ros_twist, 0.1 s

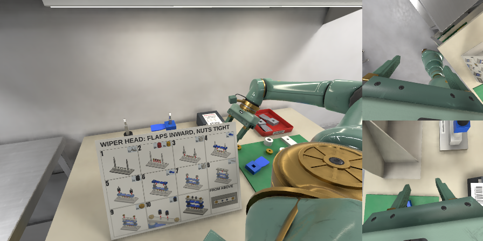R 287 -562 142, 21 47 -86, 92 -39 1, 64. L 424 303 402, 0 0 -100, 0 -100 0, 110. Base. Head -49 35. Camera 105 -66 567, 54 -61 -58, -75 -66 0

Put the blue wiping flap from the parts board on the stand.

right_twist: {linear: {x: -0.234, y: -0.064, z: -0.115}, angular: {x: -0.01, y: 0.00, z: 0.21}}
right_gripper: {position: 0.064}
left_twist: {linear: {x: 0.000, y: 0.000, z: 0.000}, angular: {x: 0.00, y: 0.00, z: 0.00}}
left_gripper: {position: 0.110}
cmd_vel: {linear: {x: 0.000, y: 0.000}, angular: {z: 0.00}}
head: {pan: 0.00, tilt: 0.00}
